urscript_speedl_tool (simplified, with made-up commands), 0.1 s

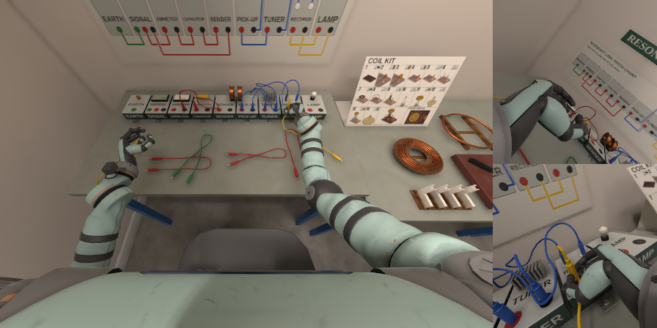R 187 528 609, -64 42 64, 71 0 71, 2, tips 18 29 90, 15 49 93, 6 38 52. L -290 377 328, 65 0 76, 76 0 -65, 11, tips 15 -23 90, 14 -57 91, 5 -37 62. Base. Head 0 55. Camera 577, 0 87 50, 100 0 0

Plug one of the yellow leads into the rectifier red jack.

right: speedl(in_tool([0.000, 0.000, 0.000, 0.00, 0.00, 0.00]), a=5)
right: rq_move(244)
right: set_thumb([0.002, -0.012, 0.001])
right: set_index([0.000, 0.012, -0.001])
right: set_middle([0.000, 0.000, 0.000])
left: speedl(in_tool([0.000, 0.000, 0.000, 0.00, 0.00, 0.00]), a=5)
left: rq_move(219)
left: set_thumb([0.000, 0.000, 0.000])
left: set_index([0.000, 0.000, 0.000])
left: set_middle([0.000, 0.000, 0.000])
set_base([0.000, 0.000, 0.00])
set_head([0.00, 0.00])
